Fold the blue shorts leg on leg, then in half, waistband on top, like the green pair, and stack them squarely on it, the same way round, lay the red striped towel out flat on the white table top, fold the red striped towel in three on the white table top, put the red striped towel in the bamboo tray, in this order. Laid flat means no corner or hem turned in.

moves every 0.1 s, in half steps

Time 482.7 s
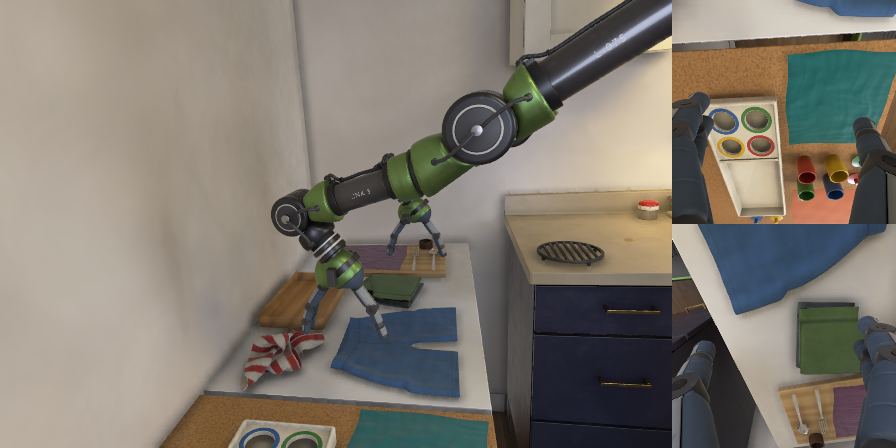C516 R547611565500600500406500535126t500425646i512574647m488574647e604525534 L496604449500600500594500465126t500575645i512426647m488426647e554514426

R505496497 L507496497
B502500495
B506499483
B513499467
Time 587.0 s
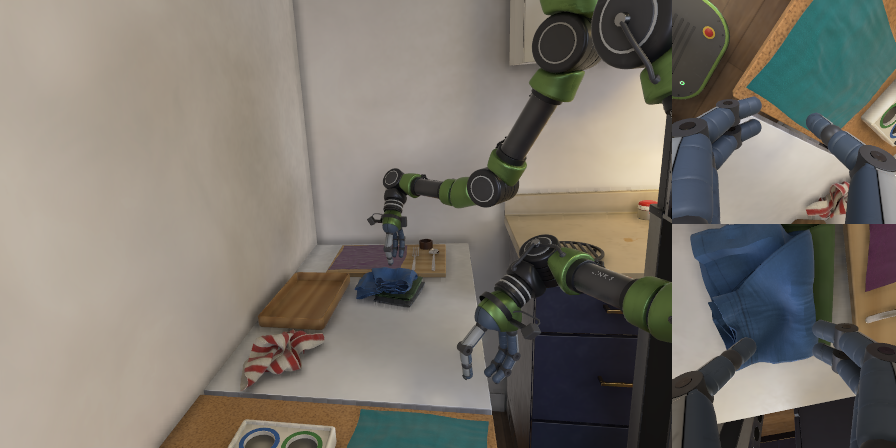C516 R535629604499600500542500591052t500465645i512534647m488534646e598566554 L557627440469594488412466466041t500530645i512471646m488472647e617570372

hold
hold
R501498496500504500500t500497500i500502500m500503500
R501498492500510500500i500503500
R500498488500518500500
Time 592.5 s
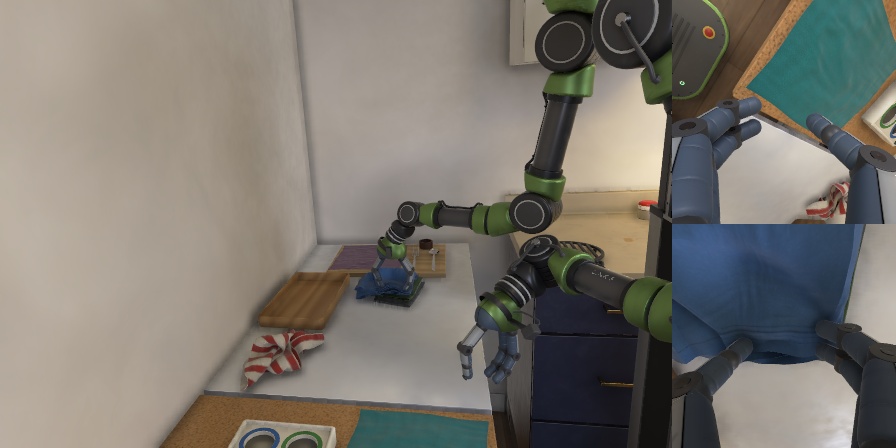C516 R532645587500600500595500468058t500462646i512537647m488537646e615577527 L557627440469594488412466466041t500530645i512471646m488472647e617570372

R500508498
R501508496
hold
Rt500500499
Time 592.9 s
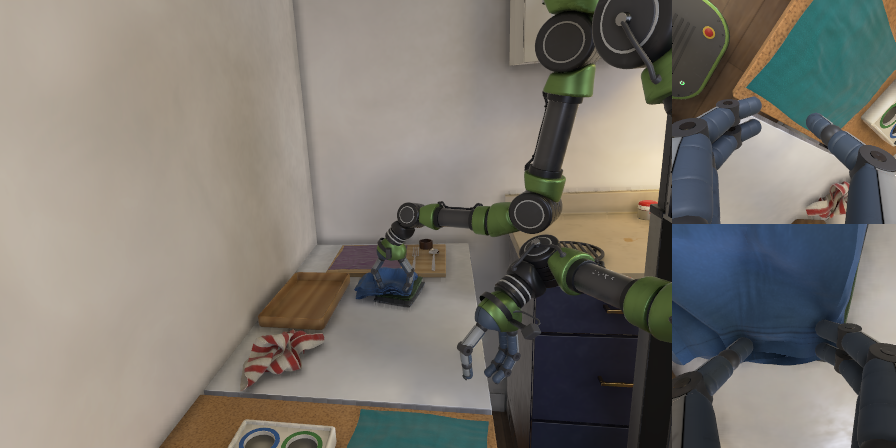C516 R532645587500600500595500468058t500462646i512537647m488537646e615577527 L557627440469594488412466466041t500530645i512471646m488472647e617570372

hold
R502504498m500501501
Rt500499500
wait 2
R502494498t500504501i500495500m500495500
R500484498
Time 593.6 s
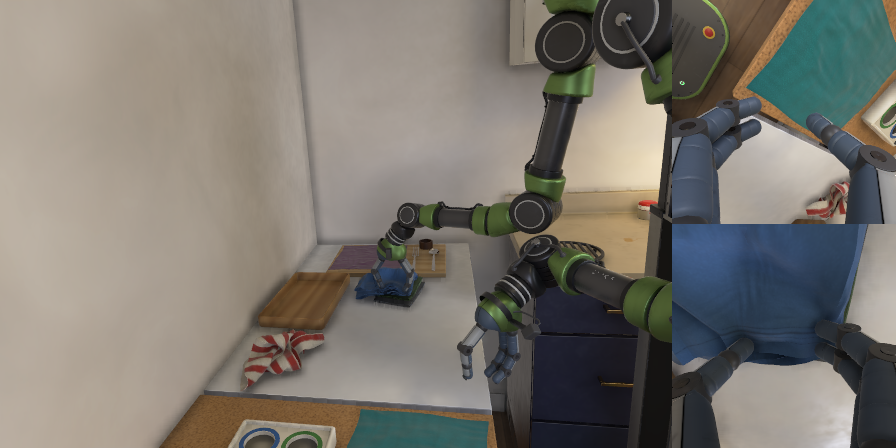C516 R532645587500600500595500468055t500464645i512535647m488535647e615577527 L557627440469594488412466466041t500530645i512471646m488472647e617570372

R500470498t500505500i500495500m500494499
R500456498t500505500i500495500m500494500
R501446496t500505500i500495500m500495500
R501442496t500512497i500491498m500491498
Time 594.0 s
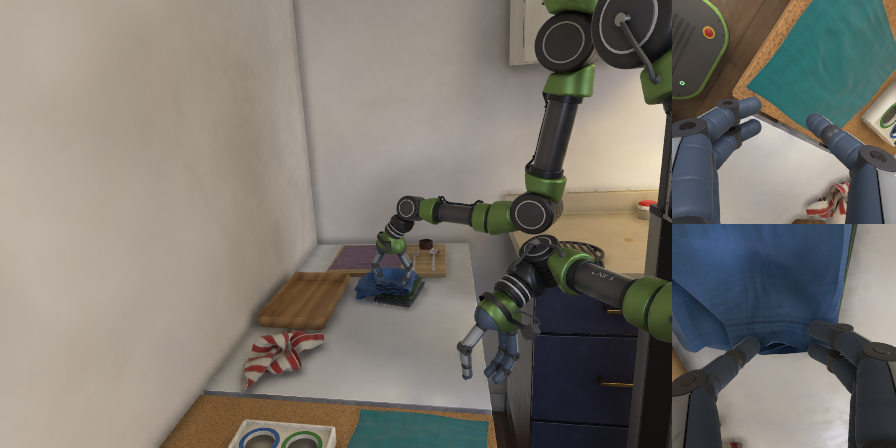C516 R532639587500600500595500468043t500470646i512530647m488529647e616577527 L557627440469594488412466466041t500530645i512471646m488472647e617570372

R499446492502494502500t500523493i500482495m500482495
R498452488503486507500t500499500i500499500m500501500
R495458481505480509500i500505502m500506502
R492464476507480509500
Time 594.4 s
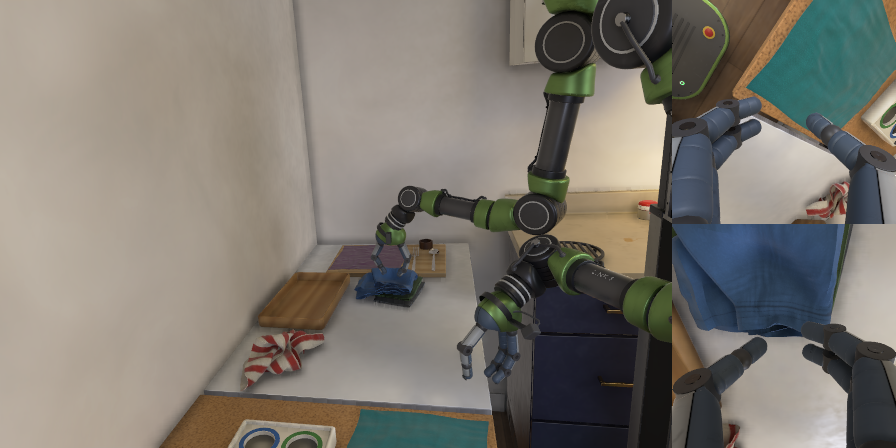C516 R531632585497600502597504475035t500473645i512525646m488526646e617577525 L557627440469594488412466466041t500530645i512471646m488472647e617570372

R495474481505486507500i500504501
Rm500501500
R501494496
hold
hold
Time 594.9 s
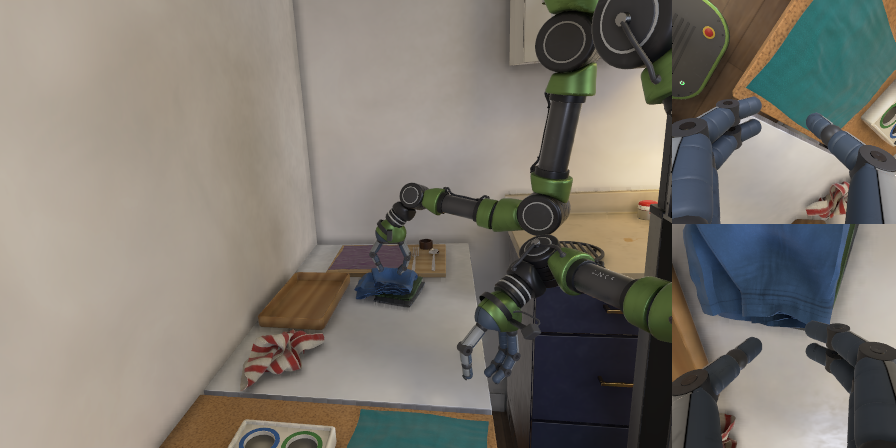C516 R530630583495600504598506479040t500471645i512528647m488528647e619578524 L557627440469594488412466466041t500530645i512471646m488472647e617570372

R495496491500498500500 L489498504500502500500t500502500i500498500m500498500
R489494482500496500500 L474496508500504498500
R479492468502492502500 L453494517503506496500
R471490457502488502500 L435494524503508494500
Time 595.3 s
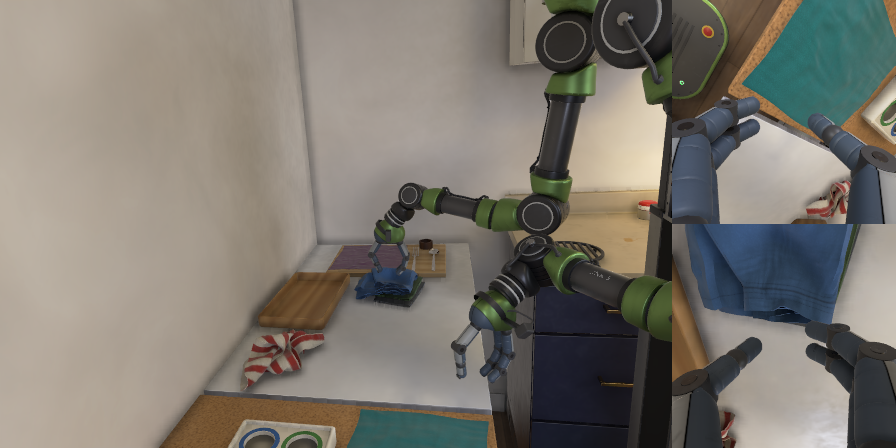C516 R529629581494600504598506481040t500471645i512528647m488528647e618578524 L554627441469595488411467467044t500531645i512470646m488470647e619570374

R461488443502484502500 L416492533505512495500
R454486434502482502500 L401490539503514492500
R449484429502480502500 L390488541505514493500
R447484427502480502500 L384488542505514493500
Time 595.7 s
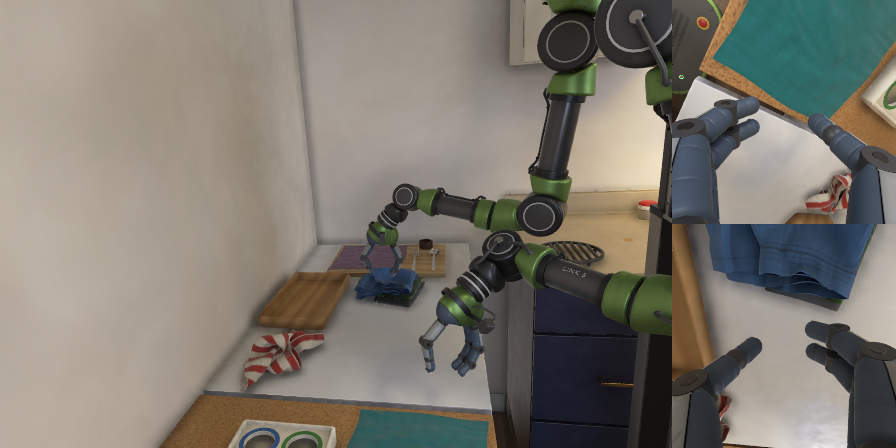C516 R522627572493600504599507490040t500471645i512528647m488528647e617578523 L540626447473596492408472472045t500531645i512470646m488470647e621574386

R447482425502478502500 L384488542505516493500
R447484425502478502500 L384488542505516493500
R449484425501478504500 L384486542505516493500
R447484425501480504500 L384486542505516493500
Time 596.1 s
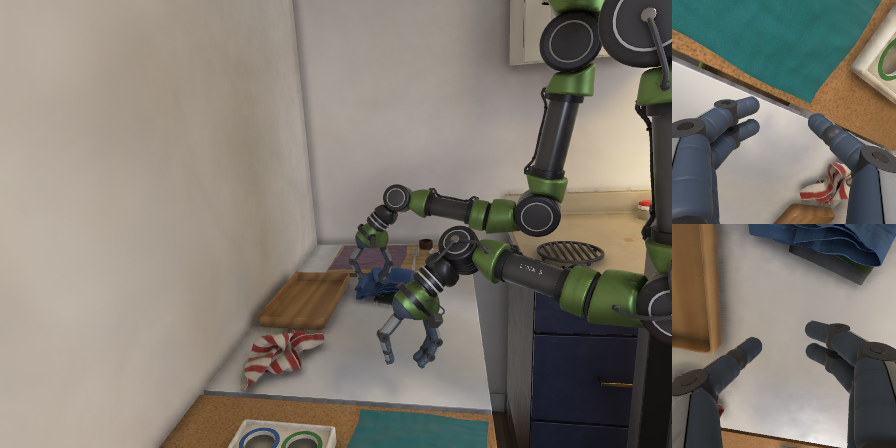C516 R513625560492600505600508501040t500471645i512528647m488528647e615577523 L522624454477597497405477479045t500531645i512470646m488470647e614577401

R447482425501480504500 L384488542505516493500
R447482425502480502500 L386488542505516493500
R447482425504478503500 L386488542505514493500
R447482425504478503500 L386486542505514493500
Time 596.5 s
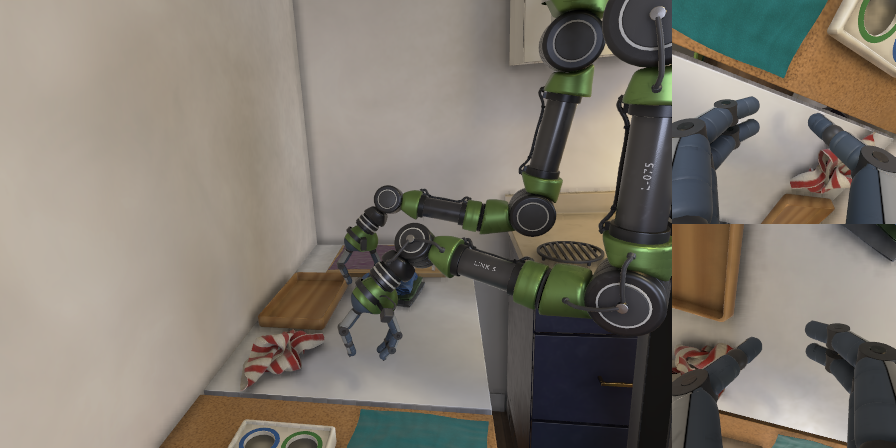C516 R505623549490599505599510512040t500471645i512528647m488528647e611577523 L504623461482598501402482487045t500531645i512469646m488470647e601578412

R451484429502480502500 L395488538505514493500
R458486436502482502500 L405488533503514494500
R466488450500486502500 L425490526503510496500
R476490462500490502500 L442492521503508496500
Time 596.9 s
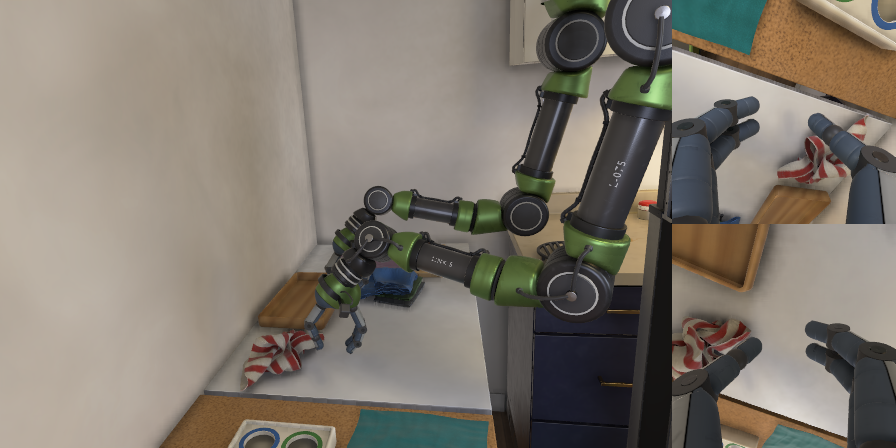C516 R498621540488599505597510522040t500471645i512528647m488528647e606576522 L489622466486599503401486493045t500531645i512470646m488470647e587576420

R486492475500494502500 L466494513
hold
hold
L500498500
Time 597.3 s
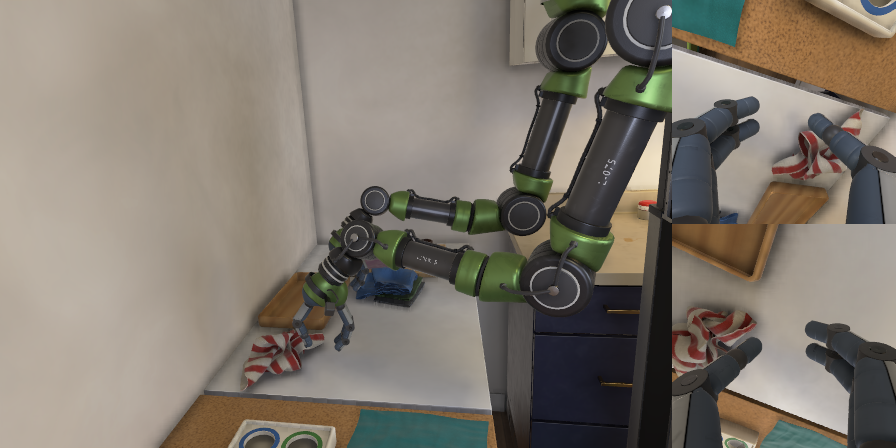C516 R495620536487599505596511525040t500471645i512528647m488528647e604575522 L484621468487599505401488495045t500531645i512469646m488470647e583575423

hold
hold
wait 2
Re496506501 Le498506502
L502496500
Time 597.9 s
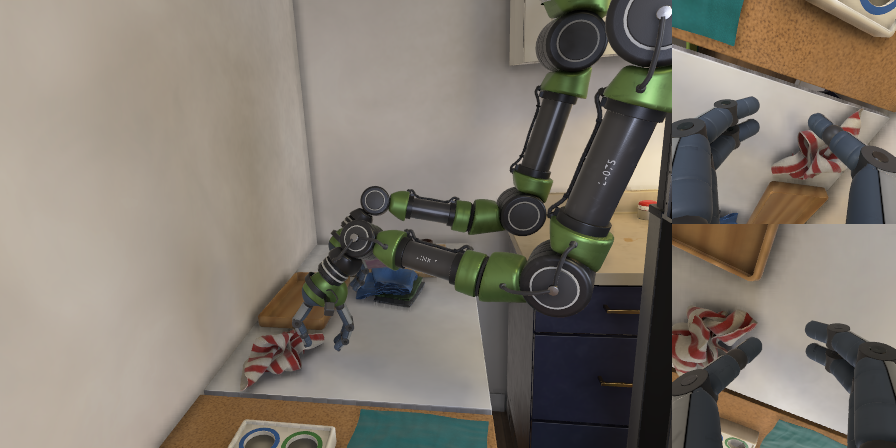C516 R495620536487599505596511525040t500471645i512528647m488528647e604575522 L483621468487599505401487495045t500531645i512469646m488470647e582575423

Re496518501 Le496518501
Re494522501 Le495522503
Re494528501 Le495528503
Re492530501 Le495530503
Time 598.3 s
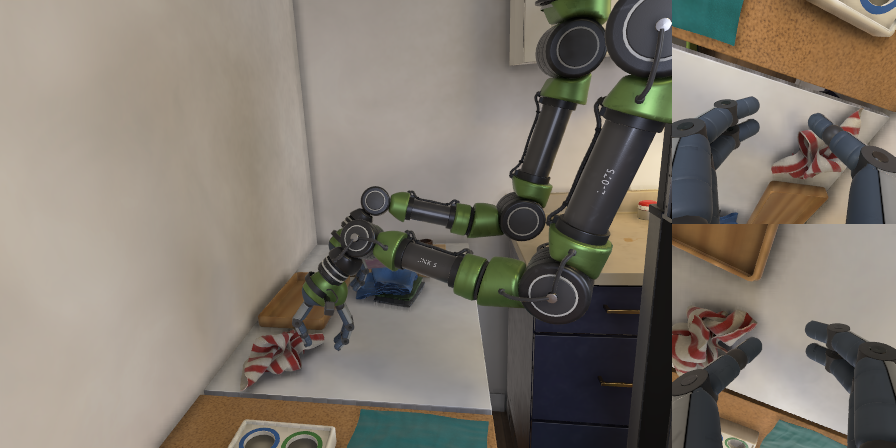C516 R495620536487599505596511525040t500471645i512528647m488528647e604579522 L483621469487599505401487495045t500531645i512469646m488470647e582578423

R502496500e491534503 Le493534503
Re489536502 L502498498e493538503
Re488540502 Le491540505
Re486544502 Le491544505
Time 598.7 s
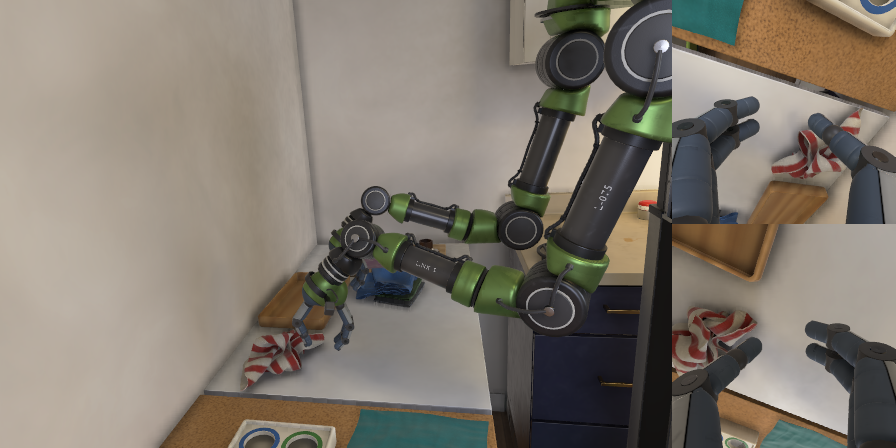C516 R495620536487599505596511525040t500471645i512528647m488528647e603584522 L483621469487599505401487495045t500531645i512469646m488470647e581583423

Re485546504 Le489546506
Re483548503 Le487550508
Re481550503 Le485550508
Re479550503 Le484552510
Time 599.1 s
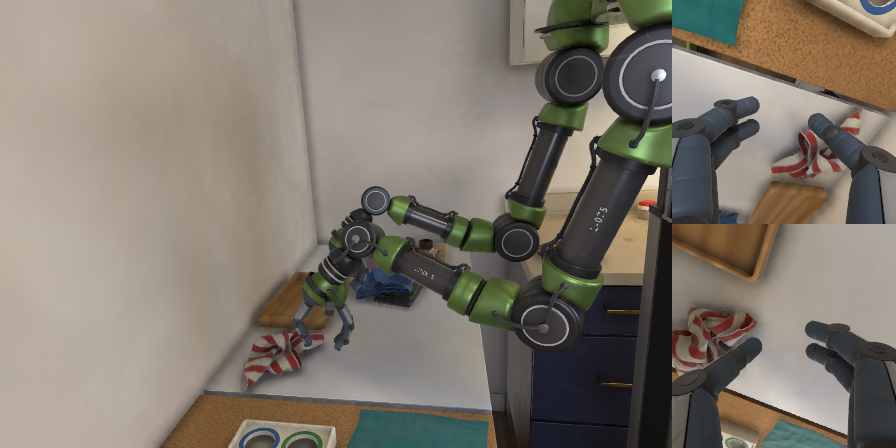C516 R495620536487599505596511525040t500471645i512528647m488528647e601592522 L483621469487599505401487495045t500531645i512469646m488470647e580591424

Re479552505 Le482552509
Re477552504 Le482552511
Re475552504 Le480552511
Re473550504 Le480550513
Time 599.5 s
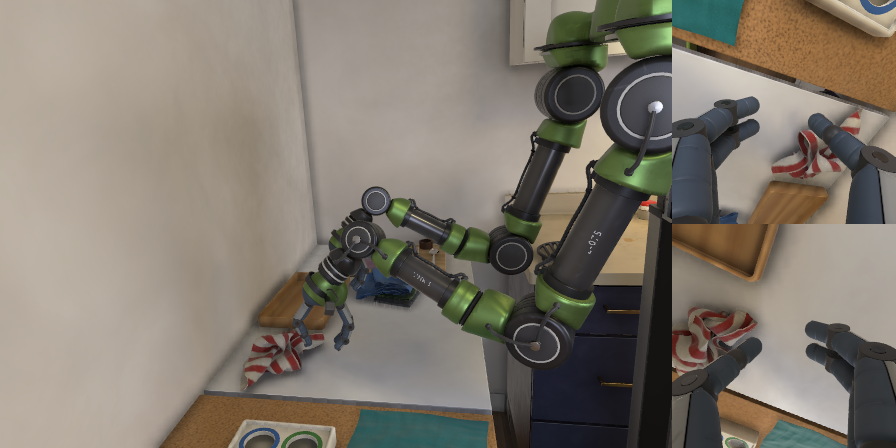C516 R495620536487599505596511525040t500471645i512528647m488528647e598600523 L483621469487599505401487495045t500531645i512469646m488470647e578599425

Re473548504 Le478550513
Re473548506 Le478548513
Re471548505 Le478548513
Re471546505 Le475548514
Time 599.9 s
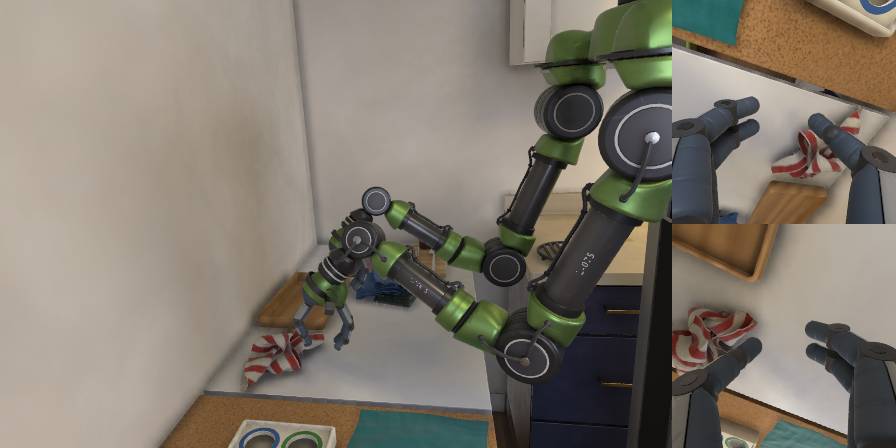C516 R495620536487599505596511525040t500471645i512528647m488528647e594607524 L483621469487599505401487495045t500531645i512469646m488470647e575607427

Re469546505 Le475546514
Re469544505 Le475546514
Re469544505 Le473544516
Re466542507 Le473544516
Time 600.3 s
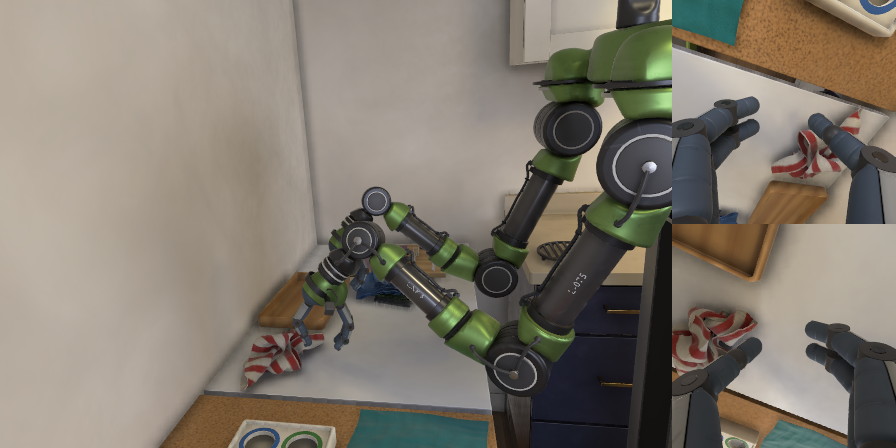C516 R495620536487599505596511525040t500471645i512528647m488528647e590615524 L483621469487599505401487495045t500531645i512469646m488470647e571614429

Re466542507 Le471542516
Re466542507 Le471542516
Re465540506 Le471540516
R502500498e465540506 Le471540518
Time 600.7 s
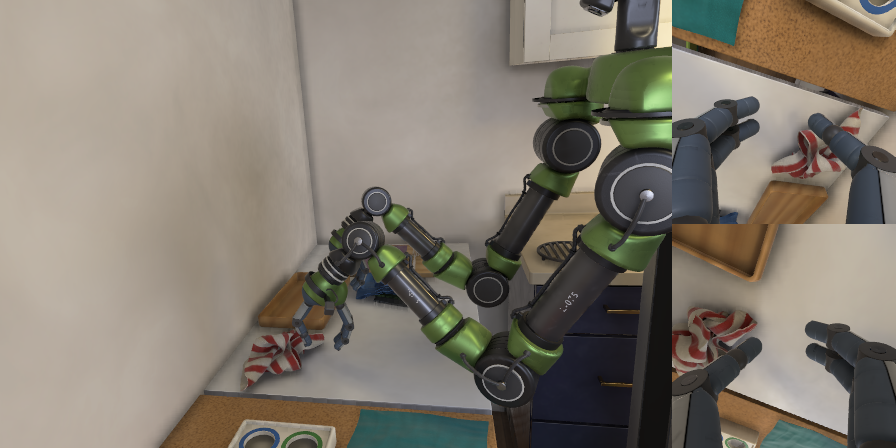C516 R495620536487599505596511525040t500471645i512528647m488528647e585621525 L483621469487599505401487495045t500531645i512469646m488470647e567621432

Re467534505 Le473534516
Re471528505 Le476530512
Re475522504 L502500498e480524511
R502500498e479518503 Le484520510
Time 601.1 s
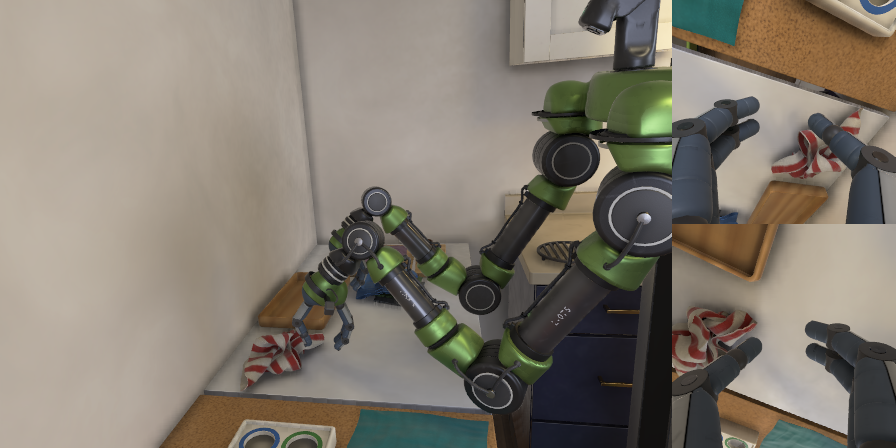C516 R495620536487599505596511525040t500471645i512528647m488528647e581626526 L483621469487599505401487495045t500531645i512469646m488470647e563626434

Re483516503 Le487516508
hold
Re489510502 Le491510505
hold
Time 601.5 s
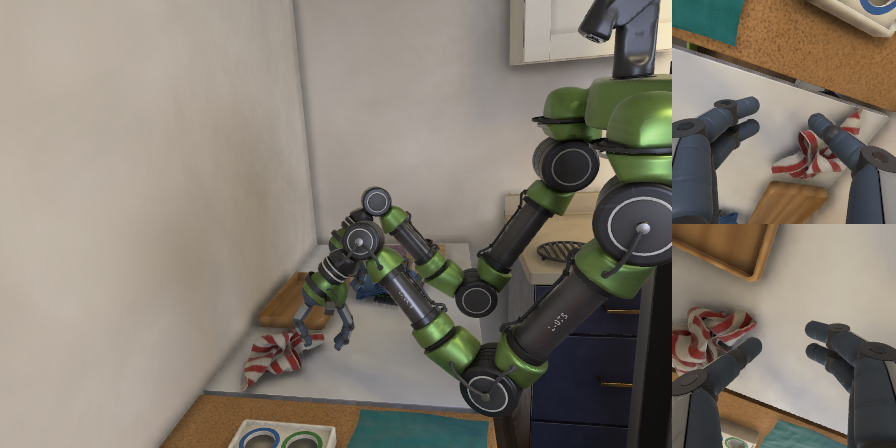C516 R495620536487599505596511525040t500471645i512528647m488528647e579628527 L483621468487599505401487495045t500531645i512469646m488470647e562628435

hold
hold
hold
R494502497 L491504503
R483504493500500498500 L478508509
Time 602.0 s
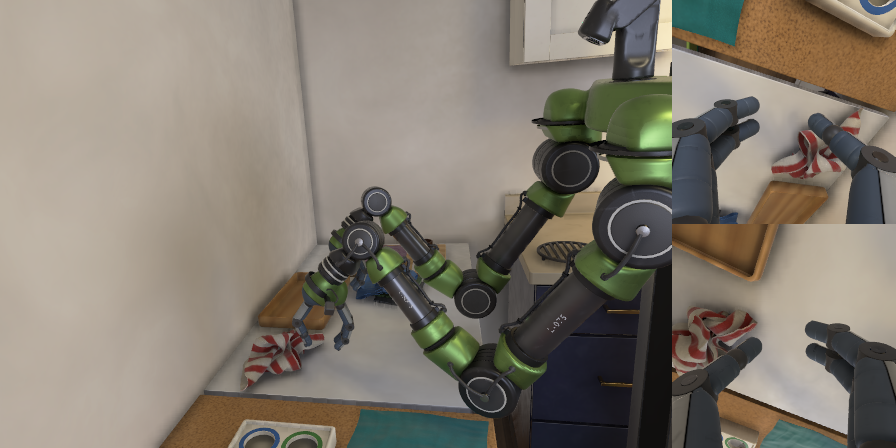C516 R495620536487599505596511525040t500471645i512528647m488528647e578629527 L483621469487599505401487495045t500531645i512469646m488470647e561628435

R467508491499500496500 L457514515498502498500
R454512486 L440520523499502496500
R442514482497500493500 L425524526497502493500
R436514482 L418528531497502493500
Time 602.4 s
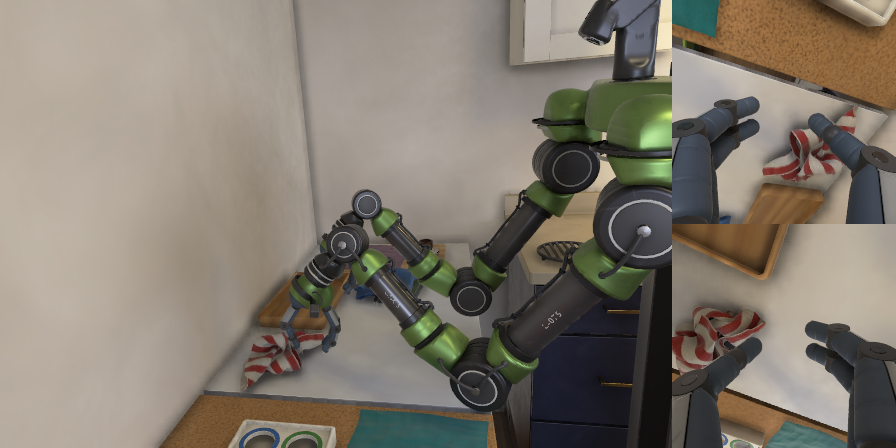C516 R489621534490599504596509525040t500471645i512528647m488528647e574626526 L475624472489599504401490496045t500531645i512469646m488470647e557625437

R434516481497500493500 L414528531497504493500
R432516481497500493500 L414528533499504494500
R432516481497500493500 L412528532499504494500
R432516481499500494500 L412528532499504494500
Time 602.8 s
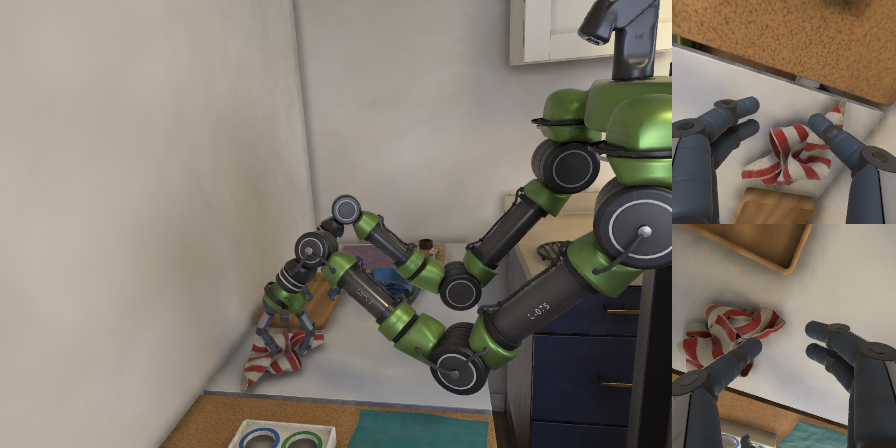C516 R478624532494600502597505525040t500471645i512528647m488528647e567621525 L461628477494600502400494498045t500531645i512469646m488470647e548618440

R432514481499500494500 L412528532497502493500
R432514481497500493500 L412528532497502495500
R434514481 L416526531499502496500
R438514482497500495500 L420524530499504496500
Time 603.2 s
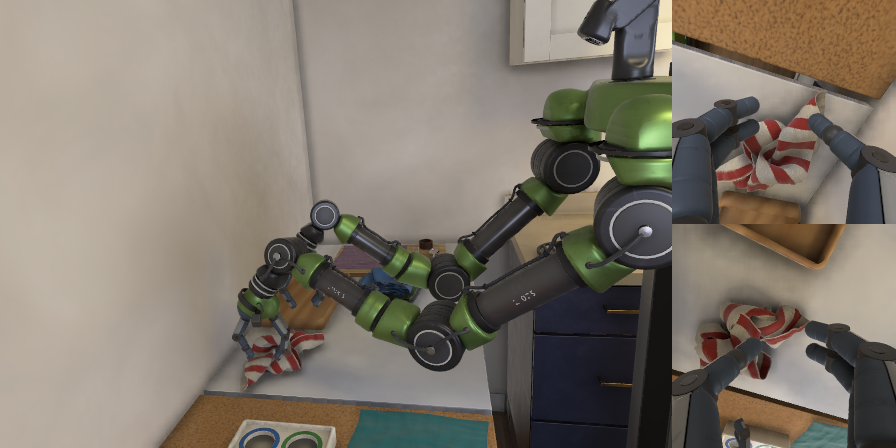C516 R468627529498600501597502525040t500471645i512528647m488528647e560615525 L448633482498600501400498500045t500531645i512469646m488470647e539607444

R450512484499500496500 L435520524
R461508488 L450514518498502498500
R477504492 L472508512
L487502506500500500500
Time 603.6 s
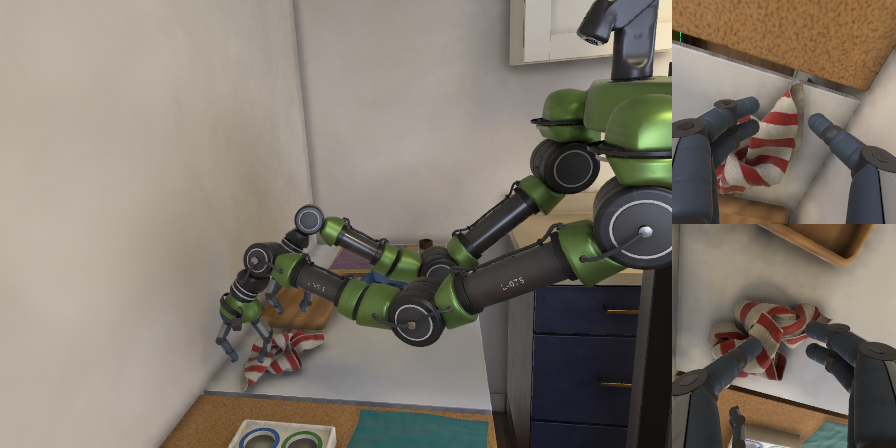C516 R460629527500600500597500525040t500471645i512528647m488528647e556610524 L438636485500600500400500501045t500531645i512469646m488470647e532596447

hold
hold
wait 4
L503498496
hold
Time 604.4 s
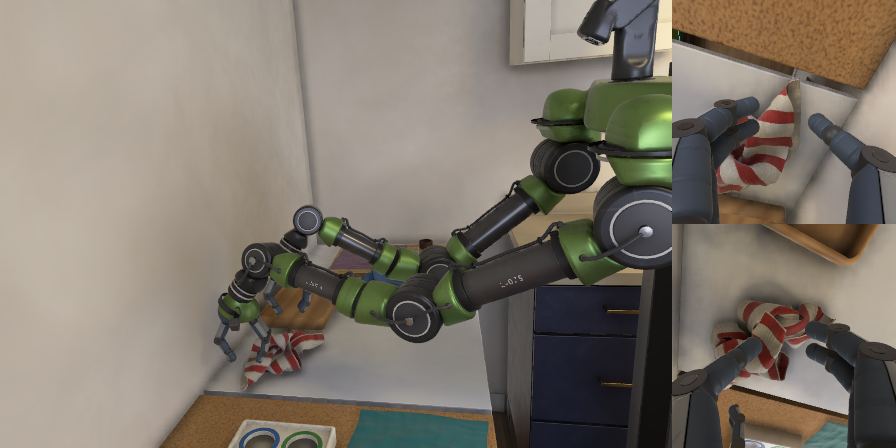C516 R460629527500600500597500525040t500471645i512528647m488528647e555609524 L438636486500600500400500501045t500531645i512469646m488470647e532595447

hold
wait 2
R501500496500500498500t500497501i500504500m500504500 L500502498t500502500i500498500m500498500
R497502493501502496500 L498506498
R492508489501504494500t500497500 L496514497
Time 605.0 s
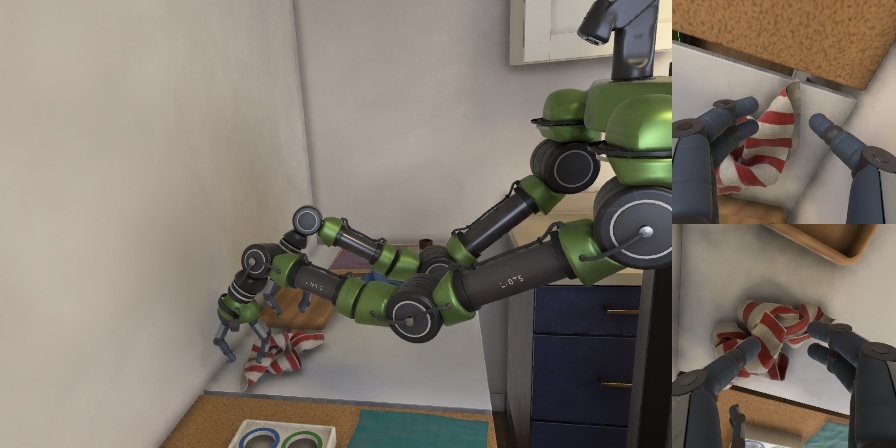C516 R460629526501600501597499525044t500469646i512530647m488530647e555609524 L437637485500600500400500501047t500533645i512468646m488469647e532595447

R488512484501506492500 L493520495
R485518481502508490500 L493524495
R485520481502508488500 L493526495
R486522484502510488500 L494528497
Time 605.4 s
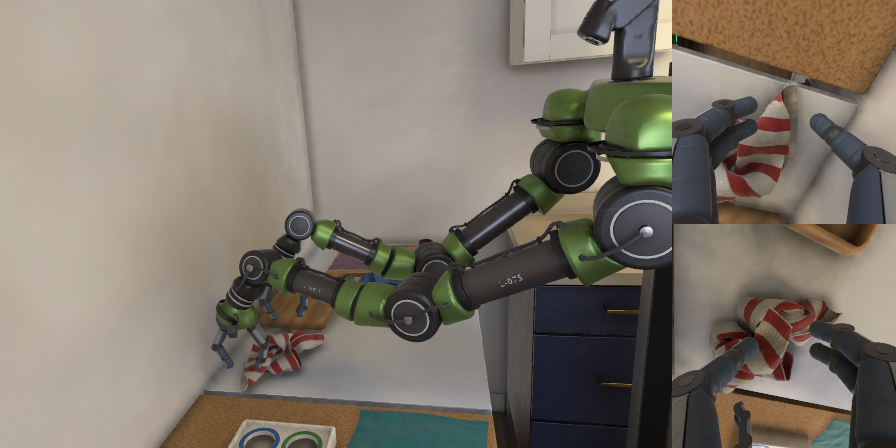C516 R457631524506600501598494521047t500467645i512531647m488531647e552606522 L436640485500600500400500501048t500533645i512468646m488468647e531594446

R490524486502510488500 L496530497
R494526489502510488500 L500530498
R497528493504508490500 L502530498
R499532496 L502530498
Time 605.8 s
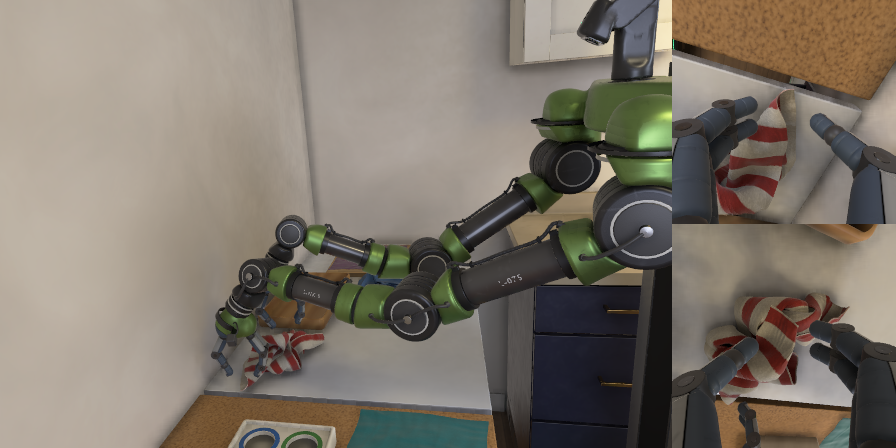C516 R456636522512599502598487516047t500467645i512531647m488531647e550602521 L435645485500600500400500501048t500533645i512468646m488468647e531594446

R500532498 L502532498
R502536498 L502530498
R502534498 L504528499
R502530498 L504522499
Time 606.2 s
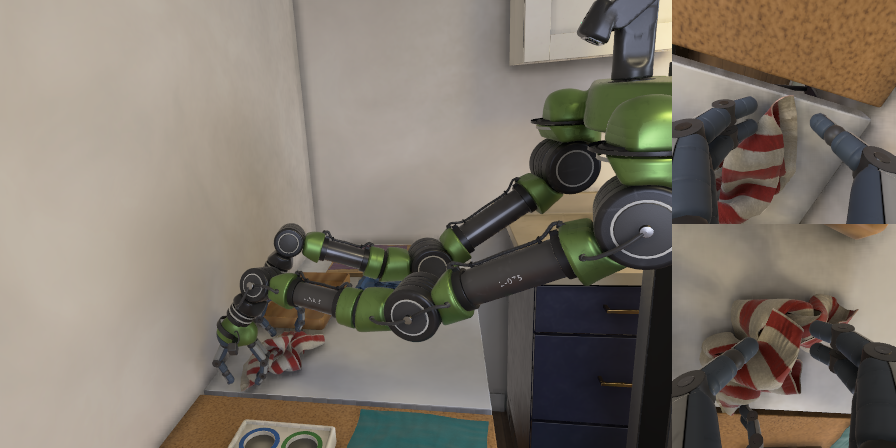C516 R456640522514599502598486515047t500467645i512531647m488531647e550603520 L435650485500600500400500501048t500533645i512468646m488468647e531594446

R502524500 L504518499
hold
hold
hold
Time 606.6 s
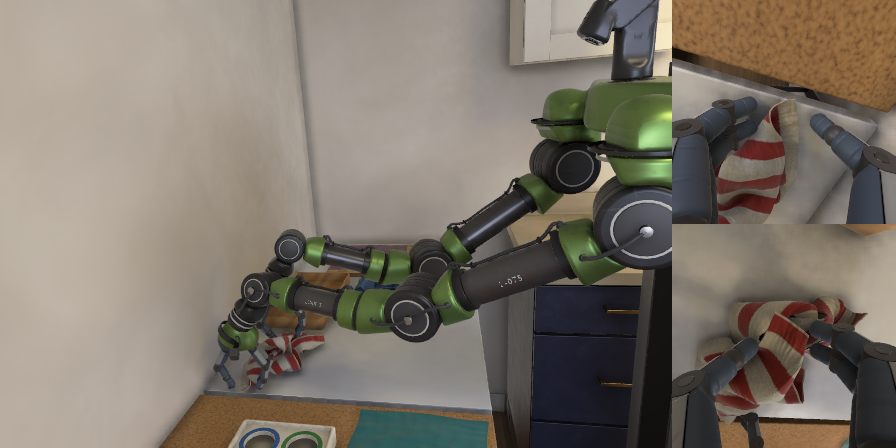C516 R455644522514599502598486515047t500467645i512531647m488531647e550603520 L435653485500600500400500501048t500533645i512468646m488468647e531595446

R502500498
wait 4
L502498498
R504498503 L503500496
R503498505 L503502496
R503498507 L503506494
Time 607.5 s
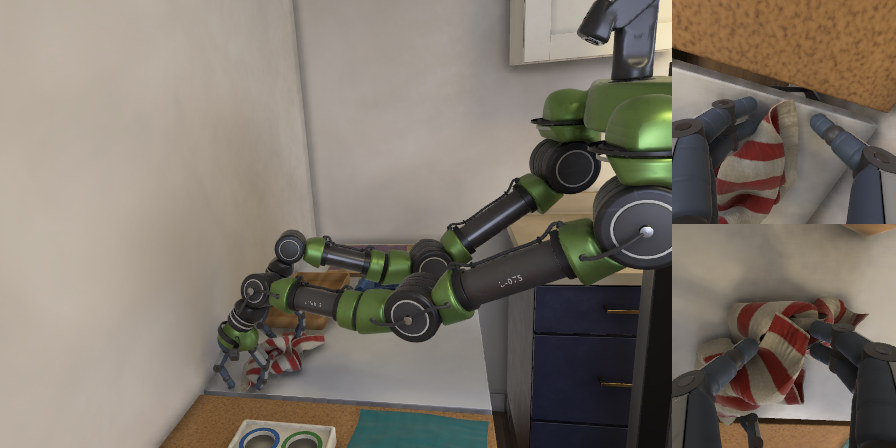C516 R456645522514599502598486515047t500467645i512531647m488531647e551604520 L435653485500600500400500501048t500533645i512468646m488468647e531594446

R503498507 L505506495
hold
R504498503 L505502497
Lm500499500
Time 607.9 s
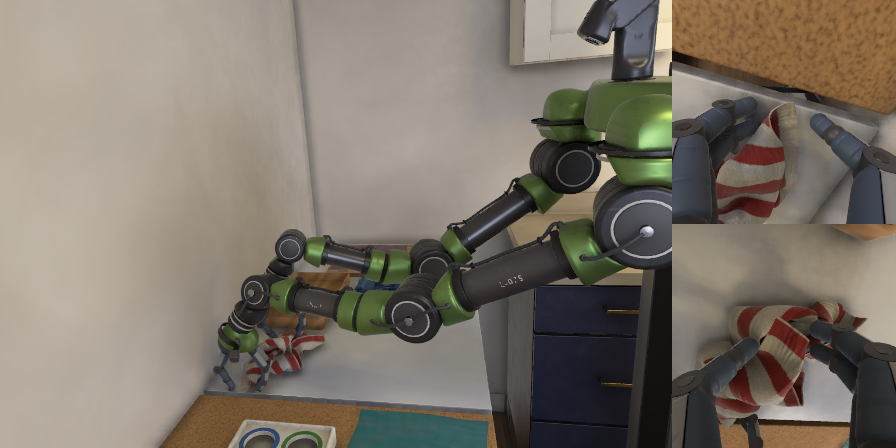C516 R456644523514599502598486515047t500467645i512531647m488531647e551604521 L435654484500600500400500501048t500533645i512468646m488468646e531595446

hold
hold
Rt500505500i500495500m500495500 Lt500495500i500505500m500504500
hold
Rt500505500i500495500m500495500 Lt500495500m500505500
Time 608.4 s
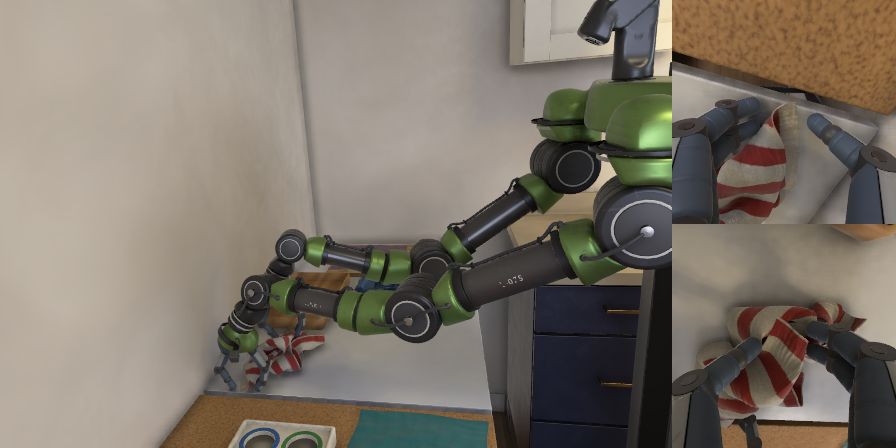C516 R456645523514599502598486515039t500471645i512528647m488528647e551604521 L435654484500600500400500501042t500530645i512471646m488471646e531595446

Rt500505500i500495500m500495500 Lt500495500i500505500m500504500
Rt500505500i500495500m500495500 Lt500495500m500504500
Rt500505500i500495500m500495500 Lt500495500i500504500m500504500
Rt500505500i500495500m500495500 Lt500495500i500504500m500504500
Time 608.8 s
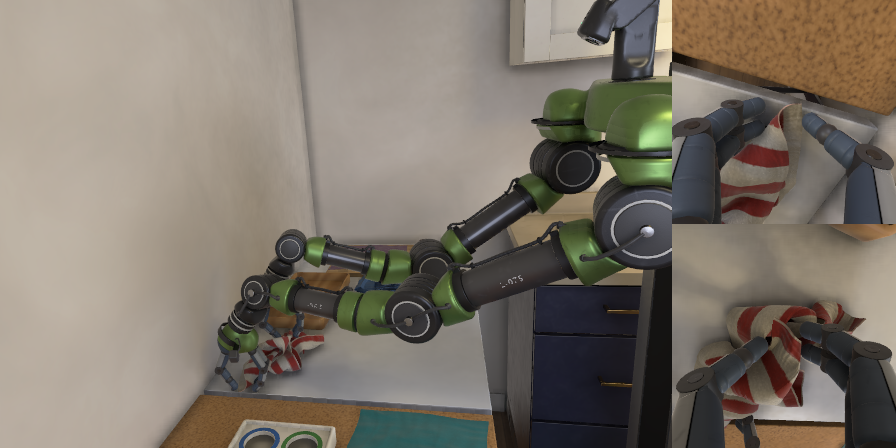C516 R456645523514599502598486515030t500476645i512523647m488523647e551604521 L435654484500600500400500501034t500526645i512475646m488475646e531595446

Rt500505500i500495500m500495500 Lt500495500i500504500m500504500
Rt500505500i500495500m500495500 Lt500495500i500504500m500504500
Rt500505500i500495500m500495500 Lt500495500i500504500m500504500
Rt500505500i500495500m500495500 Lt500495500i500504500m500504500
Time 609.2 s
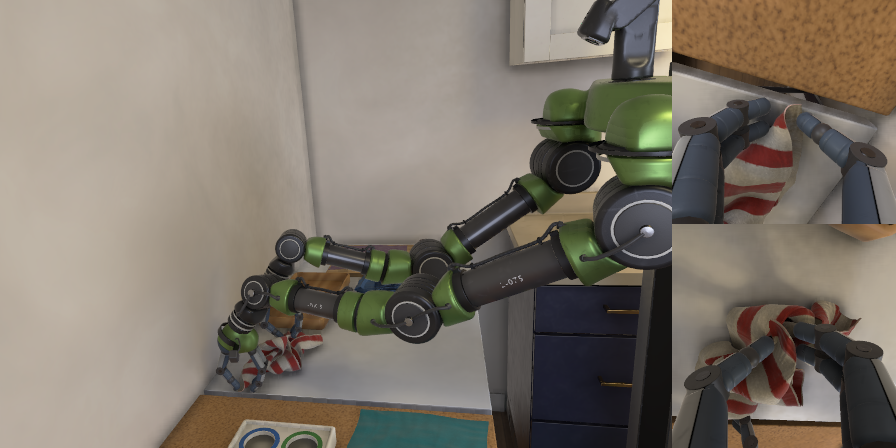C516 R456645523514599502598486515017t500483645i512516647m488517647e551604521 L435654484499600500400499501023t500520645i512480646m488480646e531595446

Rt500505500i500495500m500495500 Lt500495500i500504500m500504500
Rt500505500i500495500m500494500 Lt500495500i500504500m500504500
Rt500505500i500494500m500494500 Lt500495500i500504500m500504500
Rt500505500i500494500m500494500 Lt500495500i500504500m500504500
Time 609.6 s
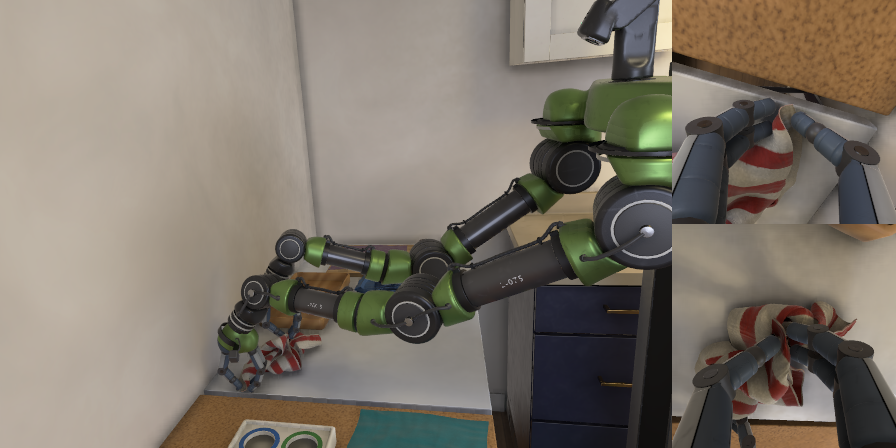C516 R456645523514599502598486515006t500488645i512511647m488511647e551604521 L435654484499600500400499501014t500515645i512484646m488484646e531595446

Rt500505500i500494500m500494500 Lt500495500i500504500m500504500
Rt500505500i500494500m500494500 Lt500495500i500504500m500504500
Rt500505500i500494499m500494499 Lt500495500i500504500m500504500
Rt500506500i500493499m500493499 Lt500495500i500504500m500504500
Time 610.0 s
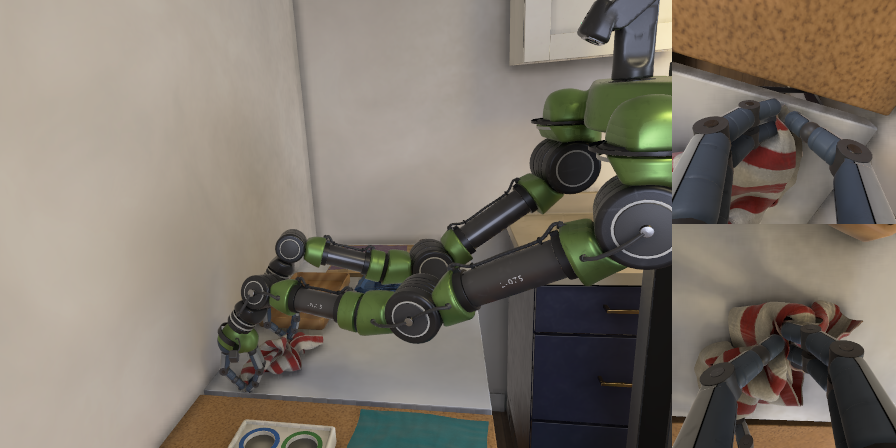C516 R456645523514599502598486515000t500492646i512506648m488507648e551604521 L435654484499600500400499501004t500510645i512489646m488488646e531595446

Rt500507497i500494497m500493497 Lt500495500i500504500m500504500
Rt500519489i500484492m500484492 Lt500495500i500504500m500505500
Rt500530481i500475486m500475486 Lt500495500i500504500m500505500
Rt500532478i500473484m500473484 Lt500495500i500505500m500505500
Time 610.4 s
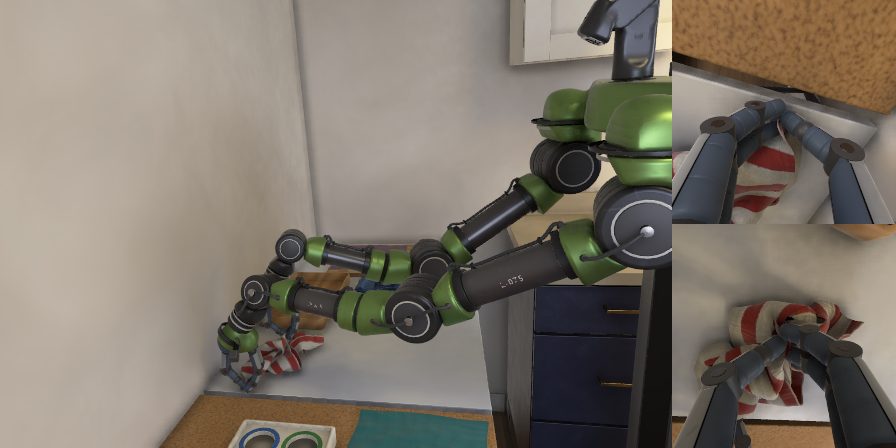C516 R456644523513599502598486515000t500494646i512505647m488505647e551604521 L435653484499600500400499501000t500505646i512493647m488491647e531595446

Rt500531479i500473485 Li500505500m500506499
Lt500498499i500505500m500505499
Rm500474485 Lt500492496i500504498m500507497
Lt500481489i500513493m500516492
Lt500471481i500520488m500524487
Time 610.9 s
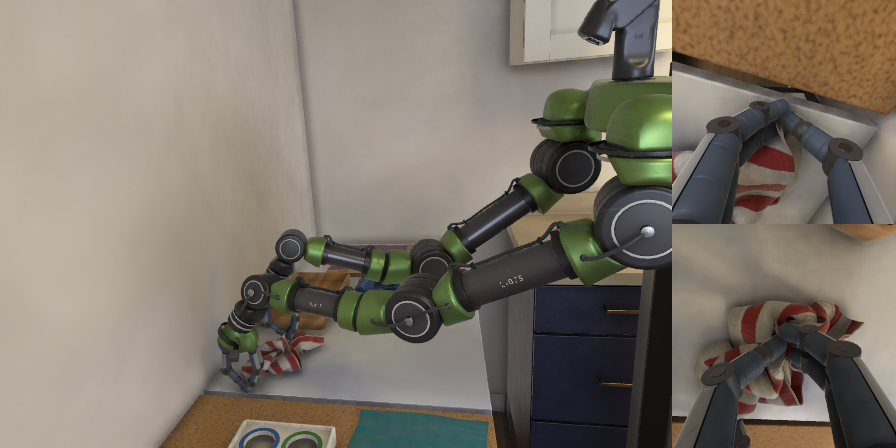C516 R456644523513599502598486515000t500494645i512504647m488505647e551604521 L435653484500600500400500501000t500505646i512496647m488492648e531595446

Lt500468478i500522486m500527485
Lt500470479i500521488
hold
Li500519489
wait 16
R504492501 L504494499
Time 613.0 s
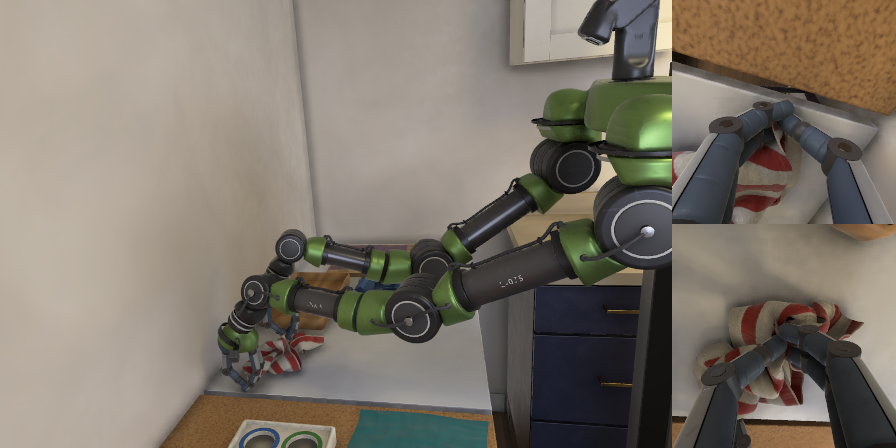C516 R456644523514599502598486515000t500494645i512504647m488505647e551604521 L435654484500600500400500501000t500502645i512500645m488492647e531595446

R504486501500498502500 L508486499
R508474501499498506500 L511470498
R510466502499496508500 L512454498
R512460502498496510500 L514446498
